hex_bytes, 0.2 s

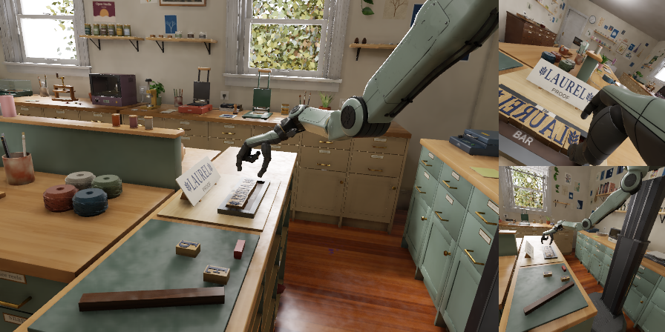R 19 369 1094, -21 97 -11, -95 -18 24, 37, tips 19 17 149, 20 95 150, 8 52 88, -13 49 79. Base. Camera 1305, 1 31 95, 100 -4 0

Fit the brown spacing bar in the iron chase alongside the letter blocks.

800800800800800800AD180080080080080080080380180F800800800800800800
